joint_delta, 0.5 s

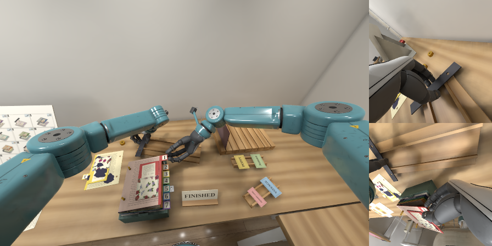R joints 87 32 -104 87 139 -53 101, 437 10 126, -34 94 -1, -10 -5 -99, 11, tips 15 34 124, 21 60 125, 4 60 125. L joints 81 5 -95 56 48 -99 127, 591 143 30, 1 3 -100, -30 -95 -3, 21, tips 15 -29 124, 21 -66 125, 4 -64 125. Torso joints 290. Base. Head -7 44. Camera 156 -10 550, 72 -9 -69, -13 -99 0

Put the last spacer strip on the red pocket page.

R538544518512511444502501t500499500i500501500m500500500 L575549508617529461454485t501495499i500502499m500503499 T501 B500500500
